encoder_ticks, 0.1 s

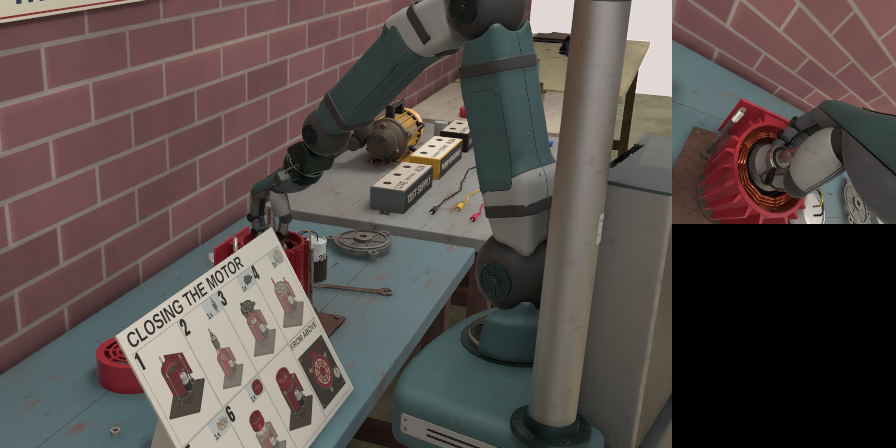R joints 12 8 125 9 0, 536 -87 179, 1 0 -100, 98 -21 1, 25, tips 17 24 124, 24 64 125, 6 64 125. Torso joints 569. Base. Camera -331 1032 720, 52 -79 -34, -83 -56 2
2186,2144,3470,2152,2049,25,17,24,124,24,64,125,6,64,125,569,0,0,2048

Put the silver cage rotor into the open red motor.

2187,2154,3477,2140,2046,10,20,63,107,21,44,118,6,47,116,569,0,0,2048
